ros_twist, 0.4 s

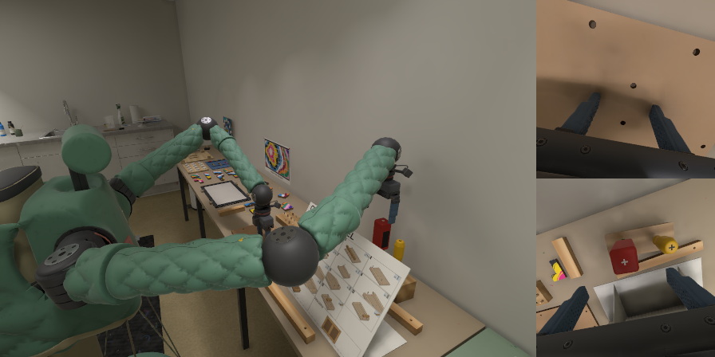R 967 -235 1063, 0 0 -100, 8 -100 0, 110. L 660 103 825, 0 0 -100, 16 -99 0, 70. Base. Camera 380 -932 1515, 27 90 -36, 95 -30 -3

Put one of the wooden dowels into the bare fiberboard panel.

right_twist: {linear: {x: -0.003, y: -0.001, z: 0.002}, angular: {x: 0.00, y: 0.00, z: 0.00}}
right_gripper: {position: 0.110}
left_twist: {linear: {x: 0.046, y: 0.024, z: 0.118}, angular: {x: 0.00, y: 0.01, z: 0.00}}
left_gripper: {position: 0.110}
cmd_vel: {linear: {x: 0.000, y: 0.000}, angular: {z: 0.000}}
